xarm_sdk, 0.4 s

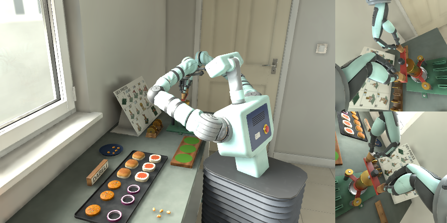R 540 -185 1062, 0 0 -100, 57 82 0, 5, tips 13 30 105, 18 48 105, 4 47 104. L 494 -92 1062, 0 0 -100, -87 50 0, 5, tips 13 -30 104, 17 -48 105, 3 -47 104. Base. Camera -438 1160 1531, 60 -71 -36, -76 -65 1
right.set_servo_cartesian([539.5, -184.8, 1062.0, 180.0, 0.2, 145.1])
right.set_gripper_position(50)
right.move_thumb(12.8, 30.0, 104.8)
right.move_index(17.7, 47.9, 105.3)
right.move_middle(3.6, 46.9, 104.0)
left.set_servo_cartesian([494.0, -92.5, 1062.3, 180.0, -0.2, -119.9])
left.set_gripper_position(49)
left.move_thumb(12.8, -30.3, 104.4)
left.move_index(17.5, -48.0, 105.3)
left.move_middle(3.4, -47.1, 104.4)
base.move(0.0, 0.0, 0.0)

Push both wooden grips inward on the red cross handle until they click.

right.set_servo_cartesian([539.3, -185.0, 1047.5, 180.2, 0.0, 145.2])
right.set_gripper_position(54)
right.move_thumb(12.8, 31.1, 103.8)
right.move_index(17.7, 48.1, 105.9)
right.move_middle(3.6, 49.8, 106.9)
left.set_servo_cartesian([495.5, -92.1, 1047.4, 179.7, -0.2, -119.9])
left.set_gripper_position(60)
left.move_thumb(13.1, -30.9, 104.5)
left.move_index(17.5, -48.2, 105.3)
left.move_middle(3.4, -49.1, 105.8)
base.move(0.0, -0.2, 0.0)
